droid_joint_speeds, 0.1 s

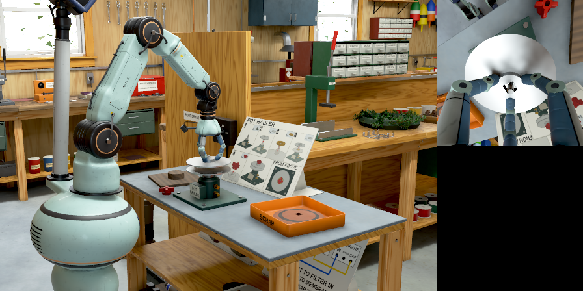R joints -8 19 110 -1 46 -24, 449 66 166, 1 0 -100, 84 54 1, 45, tips 0 -30 146, 26 15 146, -27 16 146. Torso joints 313. Base. Camera -618 -1592 615, 55 81 -20, 83 -56 -1

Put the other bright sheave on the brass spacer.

[-0.01, 0.04, 0.01, 0.00, -0.05, 0.01, 0.79, 0.000, 0.000, 0.000, 0.000, 0.000, 0.000, 0.000, 0.000, 0.000, 0.000, 0.000, 0.000, 0.00]
